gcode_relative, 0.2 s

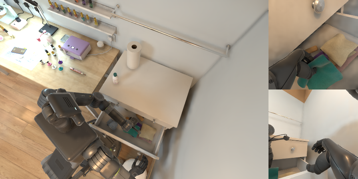R 200 -401 207, 89 29 -36, 46 -42 78, 54, tips 15 12 124, 21 81 125, 4 81 125, -12 82 122, -28 84 109. L 350 -192 97, -19 -12 -97, -96 -16 21, 7, tips 13 -39 123, 21 -61 125, 4 -61 125, -12 -57 122, -28 -58 109. Base. Camera 148 -302 1397, 33 25 -91, 69 -73 5

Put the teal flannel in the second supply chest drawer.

T2 G91 G1 X7.6 Y2.2 Z-6.3 A0.1 B-2.3 C-0.2 S0.0
